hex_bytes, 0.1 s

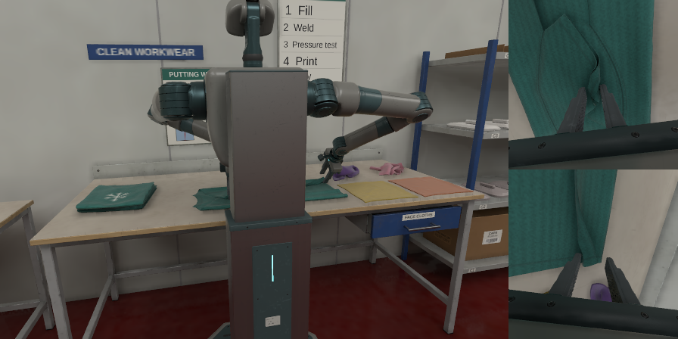R 359 441 1571, -13 74 66, -15 -67 73, 46. L -117 454 1342, -4 98 17, 20 18 -96, 27. Base. Camera 1285, 0 24 97, 100 2 0

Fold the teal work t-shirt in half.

7FC7DC7C285E7FC809A3C8068758017B77F97FDCD1800800800
